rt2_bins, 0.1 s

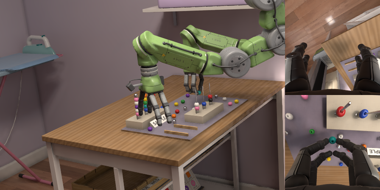R 506 -82 94, 1 0 -100, -1 100 0, 15, tips 19 -15 147, 18 16 146, -18 8 143, -18 -8 143. L 408 435 157, 0 -1 -100, 84 -54 0, 126, tips 18 74 147, 18 -74 147, -18 -74 147, -18 74 147. Base. Camera -432 1773 676, 53 -80 -27, -85 -52 -11

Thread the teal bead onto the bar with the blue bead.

0 123 134 137 128 127 162 254 128 128 128 128 128 128 128 128 128 128 128 128 128 128 128 128 128 128 0 128 128 128 128 128 128 128 128 128 128 128 128 128 128 128
